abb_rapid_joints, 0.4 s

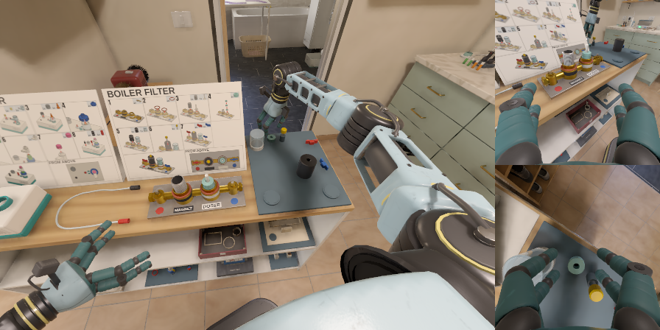R joints 76 42 -70 48 -103 79 -100, 638 -399 72, 20 5 -98, 23 -97 0, 54, tips 19 -35 131, 19 35 131, -19 35 131, -19 -36 131. L joints -28 17 15 135 83 -66 30, 380 146 99, 50 -81 -31, -85 -52 0, 112, tips 19 66 131, 19 -66 131, -19 -66 131, -19 66 131. Torso joints 699. Base. Head -27 49. Camera 123 -36 546, 59 -30 -75, -45 -89 0
T_ROB_R: MoveAbsJ [76.0,42.2,-70.0,47.6,-102.6,78.7,-100.0], vmax, fine, tool0;
T_ROB_R: g_MoveTo 54.3;
T_ROB_R: Set_thumb [18.6,-35.3,131.2];
T_ROB_R: Set_index [18.6,35.2,130.8];
T_ROB_R: Set_middle [-18.6,35.4,131.3];
T_ROB_R: Set_ring [-18.6,-35.7,131.2];
T_ROB_L: MoveAbsJ [-28.2,17.0,15.0,135.0,82.9,-66.5,30.3], vmax, fine, tool0;
T_ROB_L: g_MoveTo 111.7;
T_ROB_L: Set_thumb [18.6,66.1,131.0];
T_ROB_L: Set_index [18.6,-66.1,131.0];
T_ROB_L: Set_middle [-18.6,-66.1,131.0];
T_ROB_L: Set_ring [-18.6,66.1,131.0];
Set_torso [698.8];
Set_base [0.0,0.0,0.0];
Set_head [-26.9,48.8];

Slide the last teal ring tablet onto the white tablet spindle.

T_ROB_R: MoveAbsJ [75.5,42.0,-70.2,47.5,-102.8,78.0,-100.2], vmax, fine, tool0;
T_ROB_R: g_MoveTo 54.7;
T_ROB_R: Set_thumb [18.6,-35.8,131.3];
T_ROB_R: Set_index [18.6,35.5,130.8];
T_ROB_R: Set_middle [-18.6,35.2,131.2];
T_ROB_R: Set_ring [-18.6,-35.2,130.9];
T_ROB_L: MoveAbsJ [-28.1,17.0,15.0,134.9,83.0,-66.5,30.3], vmax, fine, tool0;
Set_base [0.0,0.1,0.0];
